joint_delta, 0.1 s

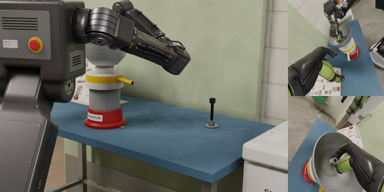R joints 59 37 -43 122 69 -88 16, 429 -81 281, 2 3 -100, 63 78 3, 17, tips 15 30 125, 24 61 126, 5 63 125, -10 43 56, -22 42 51. L joints 98 40 -71 79 119 -89 -43, 493 142 395, -1 0 -100, 0 100 0, 78, tips 15 -1 125, 24 -94 126, 6 -94 126, -10 -40 66, -21 -39 60. Torso joints 432. Base. Camera -1244 -705 524, 94 26 -22, 27 -96 1

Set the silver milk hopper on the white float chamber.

R500500500500500500500504t500498500i500504500m500503500r500499500l501500500 L500500500500500500500501t499501500i500500500m500500500r500500499l501500499 B500500500
